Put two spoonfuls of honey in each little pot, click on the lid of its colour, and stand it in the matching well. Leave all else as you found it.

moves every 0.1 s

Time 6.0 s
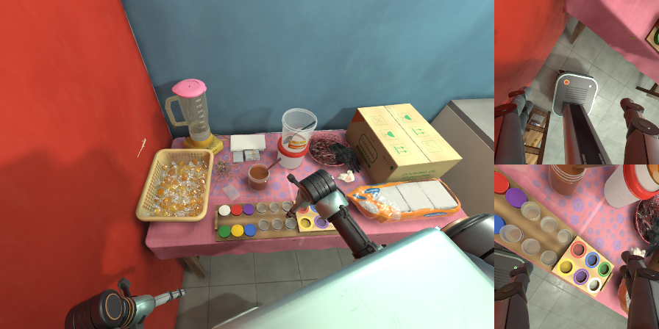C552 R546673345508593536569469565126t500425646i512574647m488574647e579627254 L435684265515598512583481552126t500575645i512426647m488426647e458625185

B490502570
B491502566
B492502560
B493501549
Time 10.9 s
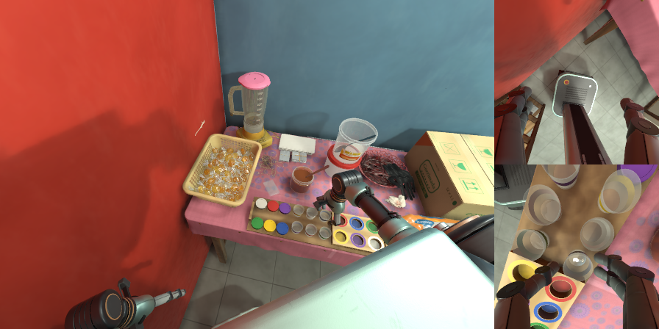C552 R575705346499600500470500595049t500466645i512532646m488532646e591619273 L435684265515598512583481552126t500575645i512426647m488426647e458625185

R500502499t500505500
Rt500505500i500495500m500495500
Rt500505500i500495500m500495500
Rt500505500i500495500m500495500
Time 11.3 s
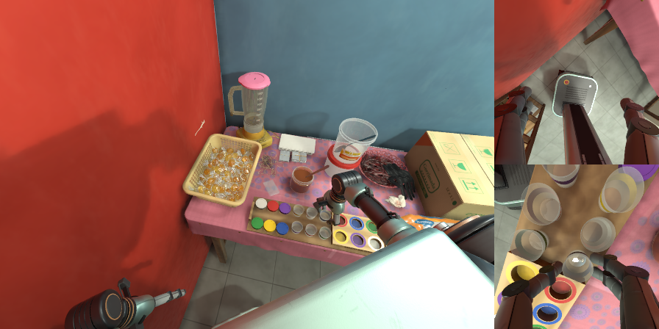C552 R575705346499600500470500595037t500472645i512527646m488527646e591619273 L435684265515598512583481552126t500575645i512426647m488426647e458625185

Rt500505500i500495500m500495500
Rt500501500i500495500m500499500
Rt500502500i500499500m500499500
Rt500506498i500497499m500496499
Rt500510497i500495498m500494498
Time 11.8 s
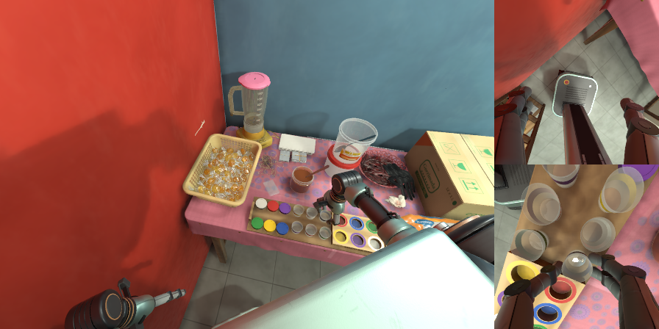C552 R575705346499600500470500595035t500473646i512525647m488526647e591619273 L435684265515598512583481552126t500575645i512426647m488426647e458625185

R500498499i500494498m500493498
R499491499i500493498m500493498
R499481500
R499470501500496499500
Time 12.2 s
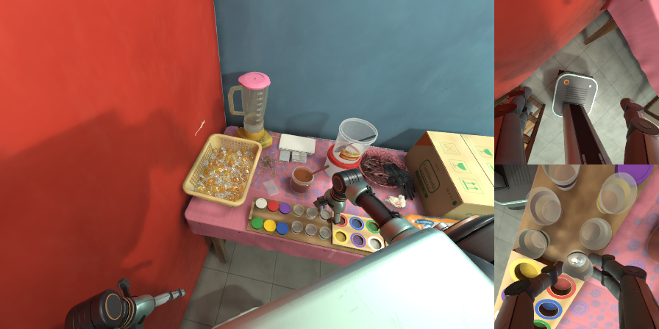C552 R575702346500600500470500595033t500475645i512525646m488525646e593618272 L435684265515598512583481552126t500575645i512426647m488426647e458625185

R498465503500490500500
R497476510500478500500
R495490516500466500500
R493499520500459500500
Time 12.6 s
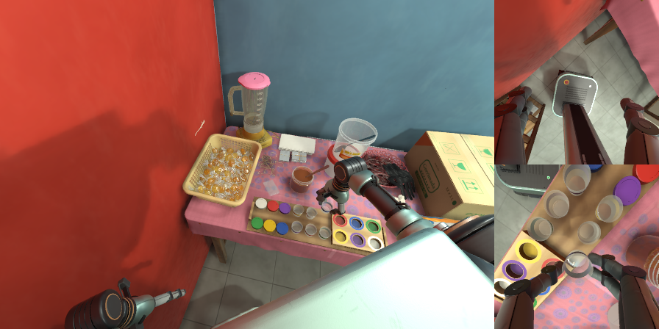C552 R574693350500600500443500582033t500475645i512525646m488525646e595616276 L435684265515598512583481552126t500575645i512426647m488426647e458625185

R493500521500458500500
R494500521500457500500
R493500520500456500500
R494500520500456499500
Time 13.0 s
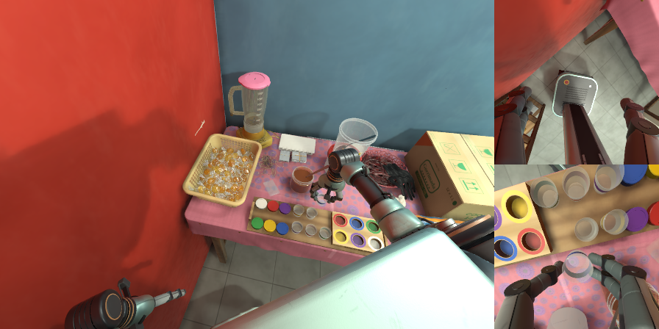C552 R571693359499600500406500533033t500475645i512525646m488525646e587618283 L435684265515598512583481552126t500575645i512426647m488426647e458625185

R494500520501457499500
R494500520501458500500
R494502517500463500500
R495509514500471500500
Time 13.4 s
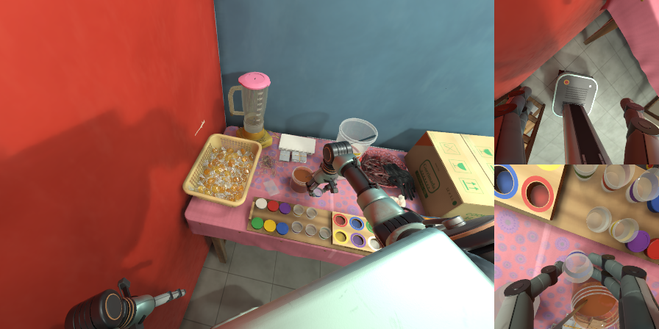C552 R569694368500600500403500475033t500475645i512525646m488525646e580618291 L435684265515598512583481552126t500575645i512426647m488426647e458625185

R495518511501482500500
R496524507501492500500
R496526505
R498520503
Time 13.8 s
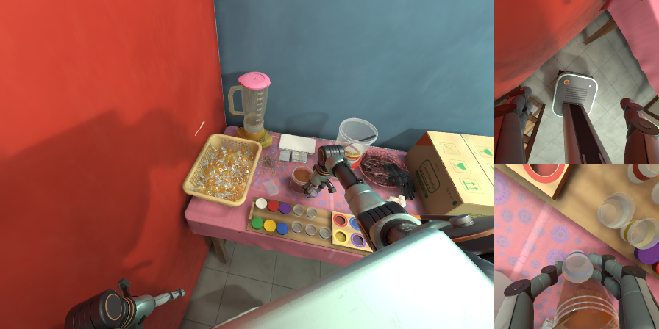C552 R567704371499600500409499459033t500475645i512525646m488525646e572618297 L435684265515598512583481552126t500575645i512426647m488426647e458625185

R499514501
R499506500
R499502499
hold
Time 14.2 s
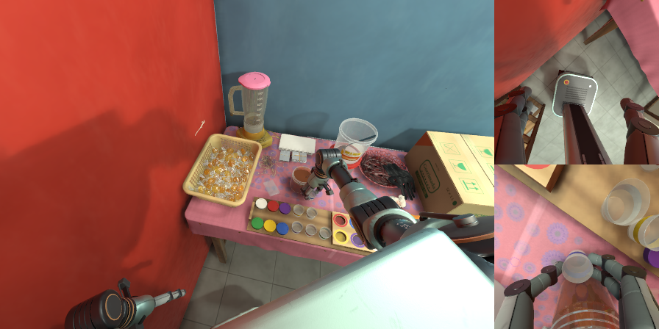C552 R567708372499600500409500459033t500475645i512524646m488525646e569617299 L435684265515598512583481552126t500575645i512426647m488426647e458625185

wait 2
Rt500504499i500497499m500497499
R500499498t500500501i500500501m500500501
Rt500499500i500502500m500502500
R500499499t500498500i500503500m500503500
Rt500496499i500504499m500504499
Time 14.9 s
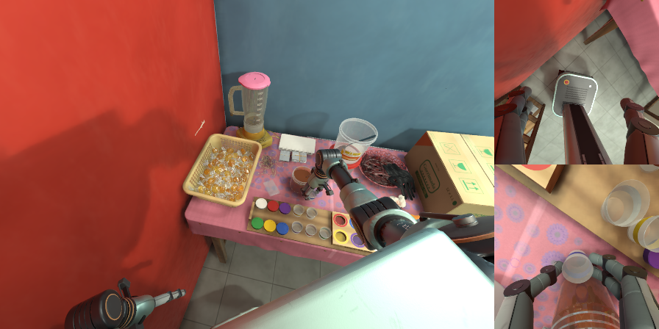C552 R567708372500600500409500459037t500473646i512526646m488527646e569617299 L435684265515598512583481552126t500575645i512426647m488426647e458625185

Rt500493500i500506500m500506500
Ri500506500
hold
Rt500498500m500502500
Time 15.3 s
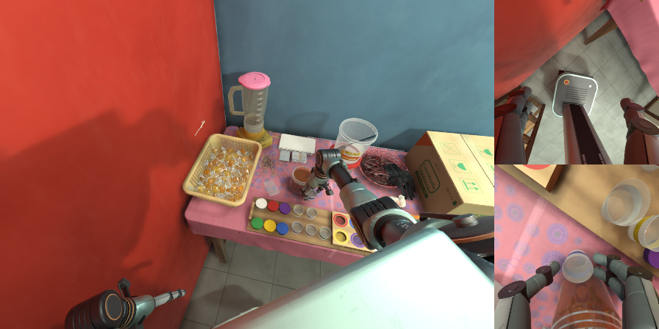C552 R567708372499600500409500459049t500466646i512533646m488532646e569617299 L435684265515598512583481552126t500575645i512426647m488426647e458625185

hold
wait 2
R500494499
R500487498
R500481495500503500500
